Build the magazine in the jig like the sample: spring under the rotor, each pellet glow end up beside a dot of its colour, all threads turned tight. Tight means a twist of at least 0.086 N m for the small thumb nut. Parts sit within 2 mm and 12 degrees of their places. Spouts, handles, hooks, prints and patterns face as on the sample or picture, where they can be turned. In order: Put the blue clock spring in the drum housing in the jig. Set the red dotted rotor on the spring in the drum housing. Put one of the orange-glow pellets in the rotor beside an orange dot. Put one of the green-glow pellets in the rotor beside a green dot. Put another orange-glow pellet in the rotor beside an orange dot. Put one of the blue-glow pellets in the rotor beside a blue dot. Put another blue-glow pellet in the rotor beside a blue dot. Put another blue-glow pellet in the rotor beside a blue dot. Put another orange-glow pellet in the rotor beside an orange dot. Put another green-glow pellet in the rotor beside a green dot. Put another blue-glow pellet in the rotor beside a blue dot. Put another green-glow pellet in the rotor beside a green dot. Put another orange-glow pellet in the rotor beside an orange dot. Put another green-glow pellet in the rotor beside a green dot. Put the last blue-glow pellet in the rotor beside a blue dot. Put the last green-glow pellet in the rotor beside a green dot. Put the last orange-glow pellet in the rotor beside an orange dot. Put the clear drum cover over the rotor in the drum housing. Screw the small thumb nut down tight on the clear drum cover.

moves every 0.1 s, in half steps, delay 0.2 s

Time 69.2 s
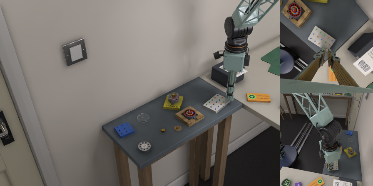C537 R587740550500600500532500595011e605571469

R500506500
R500512500
R500514500
R500508500
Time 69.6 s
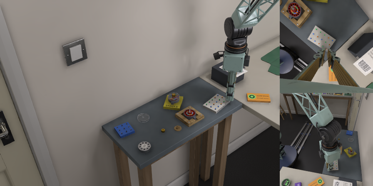C537 R587740550500600500532500595012e605571469

hold
R500500500500500500488
hold
hold
hold
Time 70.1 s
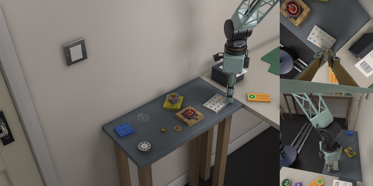C537 R587742550500600500532500595012e605572469

hold
hold
hold
hold
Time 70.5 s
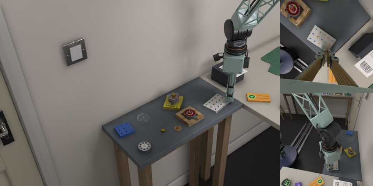C537 R587742550500600500532500595003e605572469

R497484500500504500500
R494468497500508500500
R482460487500510500500
R463466474499512499500
R438476456497514500500
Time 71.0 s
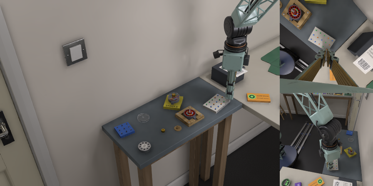C537 R586737549500600501535499594003e605570468

R419486444497516500500
R410496438499516499500
R408500438497514500500
R410500438499514501500
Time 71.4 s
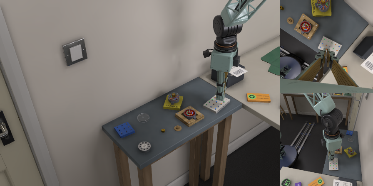C537 R572733539500600501546499589003e598563462

R412502440499516501500
R417504443499516501500
R430508450497514503500
R455516468498512504500
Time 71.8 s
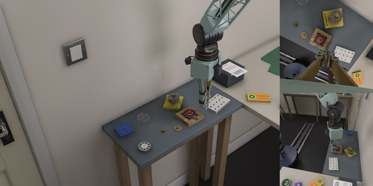C537 R554733528501600501554499584003e584560455

R478520485498508504500
R493518495497504503500
R500512500
R501508501
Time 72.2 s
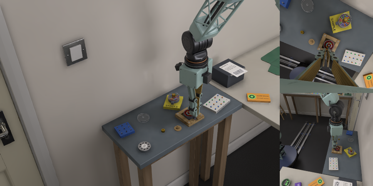C537 R543736521501600500562499578003e577561452

hold
R500500500
R500500500
hold
hold
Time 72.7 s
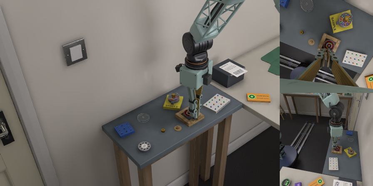C537 R543738521500600500562500578003e577563453

R500500500500500500510
R500500500500500500506
hold
hold
hold
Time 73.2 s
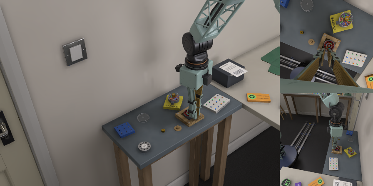C537 R543738521500600500562500578015e577563453

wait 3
R503492503500498500500
R508484506500494500500
R528482518500488500500
R548488532500486500500
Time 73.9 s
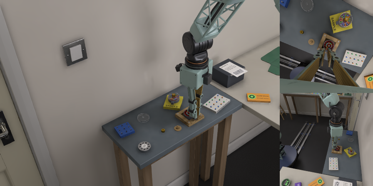C537 R544737521500600500561500579012e577562453

R568494544500486500500
R577498548500484500500
R581500553500484500500
R583502554500486500500
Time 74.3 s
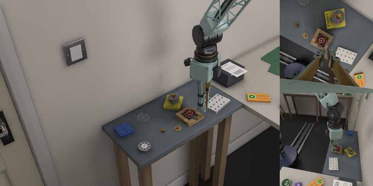C537 R555734528500600500552500585012e584561455

R583500554501486499500
R580502551501484499500
R568510544501484499500
R551518535501486499500
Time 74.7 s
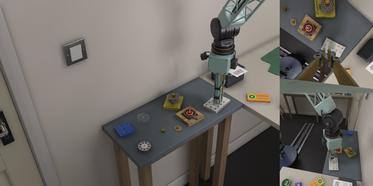C537 R573734539499600499542501591012e596564462

R529524520503488497500
R512522508503492497500
R503514500503496497500
hold
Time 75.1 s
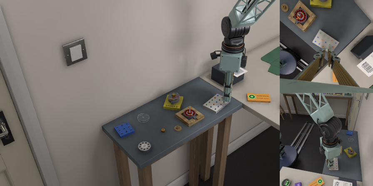C537 R583738546499600499533501594012e603568467

hold
R497500500
hold
hold
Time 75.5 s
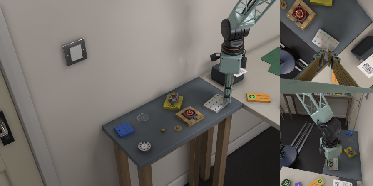C537 R583739546500600500532500595012e603569467

R500506500
R500514500
R500514500
R500508500
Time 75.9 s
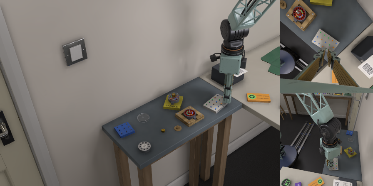C537 R583740546500600500532500595012e602569467

hold
R500500500500500500488
hold
hold
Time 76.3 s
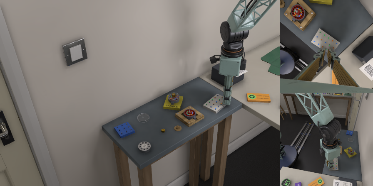C537 R583742546500600500532500595012e602571468

hold
hold
hold
R500486500
R497472497
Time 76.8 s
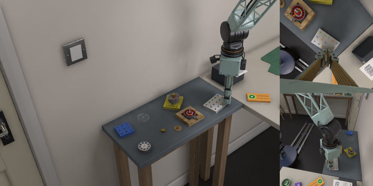C537 R583742546500600500532500595003e602571468

R486462491
R471466483
R449474468
R431484458
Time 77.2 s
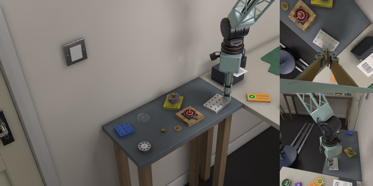C537 R582737545500600501532499595003e602567465

R421494450
R417496449
R416500447
R417502449
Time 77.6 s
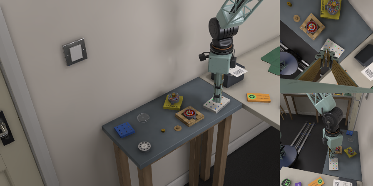C537 R568733537501600501532499595003e593562460

R427506453
R441510462
R463516477
R482518489
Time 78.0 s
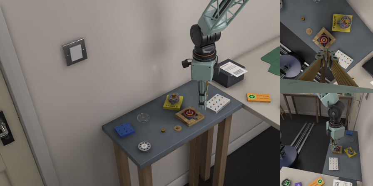C537 R551733526501600501532499595003e581560454

R497516497
R500512500
R501506501
R501504501
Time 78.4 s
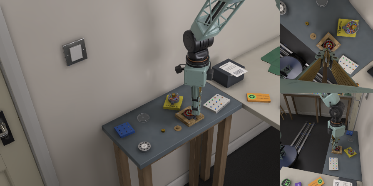C537 R545737523501600500532500595003e578562453

R500502500
hold
hold
hold
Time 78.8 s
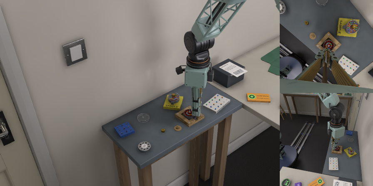C537 R545738523500600500532500595003e578563454

R500500500500500500510
R500500500500500500506
hold
hold
hold
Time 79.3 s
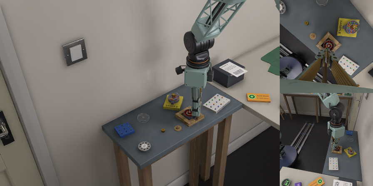C537 R545738523500600500532500595004e578563454

hold
R506492503500498500500
R512484508500496500500
R532482520500492500500
R554488532500490500500
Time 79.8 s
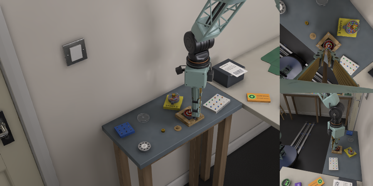C537 R546737523500600500531500595012e578563454

R573494544499492501500
R584498550499492501500
R589502552500492500500
R586504549501490499500
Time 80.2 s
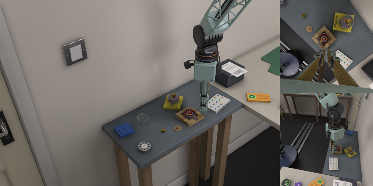C537 R556734529500600500526500597012e586562456

R575508543501490499500
R559516535501492499500
R534522523501494499500
R514524509501494499500
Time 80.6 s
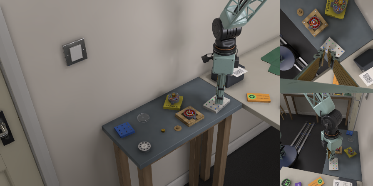C537 R574735539499600499518501598012e598564463

R501516501
hold
hold
R501500499501500499500
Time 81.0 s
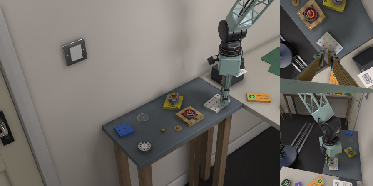C537 R579740542499600499514501599012e600568466

hold
R500500500
R499508501
R499514501
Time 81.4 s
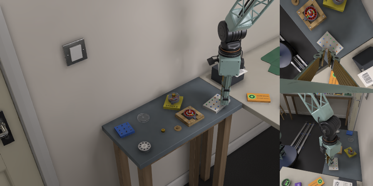C537 R579739542500600500514500599012e600568465

R500512500
R500508500
hold
hold
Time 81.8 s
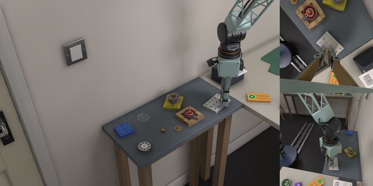C537 R579741542500600500515500599012e600569466

R501500499500500500488
hold
R500500500
hold
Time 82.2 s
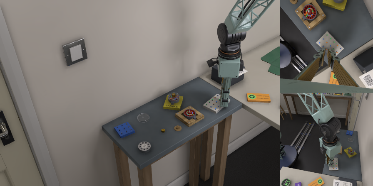C537 R579742542500600500515500599012e600569466

hold
hold
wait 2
R499486499500498500500
R496470498500496500500
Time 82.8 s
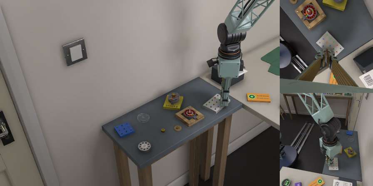C537 R579742542500600500515500599003e600569466

R483460494500494500500
R467464487500492500500
R440474476499490499500
R418486467499490499500
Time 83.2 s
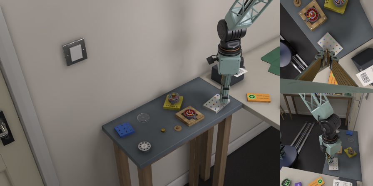C537 R578737542499600500512500599003e600566464

R408496462499492499500
R408498462500492500500
R415504467500490503500
R428510472498490504500
